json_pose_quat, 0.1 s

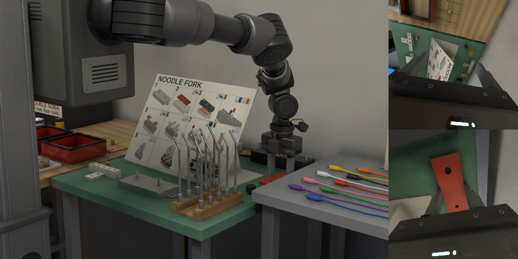R 635 -236 15, 0 0 -100, 0 -100 0, 49. L 610 291 360, 0 0 -100, 100 0 0, 110. Base. Camera -731 -1096 549, 73 64 -24, 66 -76 0
{"right": {"position": [0.635, -0.236, 0.015], "rotation": [0.002, -1.000, 0.001, 0.000], "gripper": 0.049}, "left": {"position": [0.610, 0.291, 0.360], "rotation": [0.001, 0.708, 0.706, 0.002], "gripper": 0.110}, "base": [0.000, 0.000, 0.000]}

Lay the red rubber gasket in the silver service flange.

{"right": {"position": [0.637, -0.238, 0.045], "rotation": [0.002, -1.000, 0.017, 0.001], "gripper": 0.039}}
